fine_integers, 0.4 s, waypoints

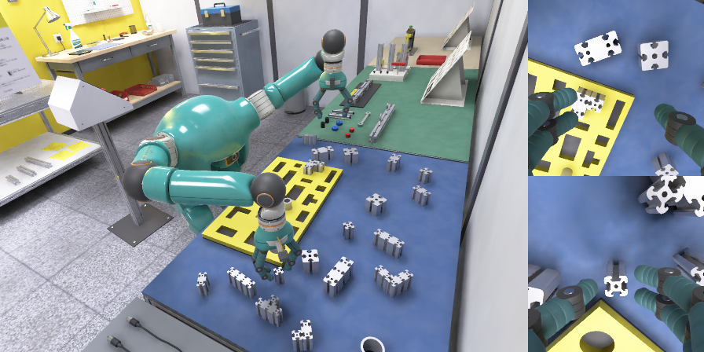R 643 -244 50, 0 0 -100, -45 -89 0, 31, tips 0 -25 146, 12 24 146, -12 24 147. L 421 286 210, -1 0 -100, 84 54 -1, 67, tips 0 43 145, 12 -41 147, -12 -41 147. Base. Camera 1031 -585 655, -64 55 -55, 70 71 -11
64285,-24432,4960,-30521,7277,-53,3145,0,-2474,14559,1151,2385,14648,-1152,2377,14702,42145,28599,21004,-15050,-27541,86,6673,0,4255,14547,1152,-4139,14652,-1151,-4116,14654,0,0,0

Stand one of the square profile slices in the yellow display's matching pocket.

64319,-24390,3955,-30509,7283,-49,3131,0,-2427,14549,1151,2364,14636,-1151,2389,14697,42147,28562,21029,-15049,-27539,83,6710,0,4329,14545,1151,-4174,14653,-1152,-4178,14655,1,-1,0
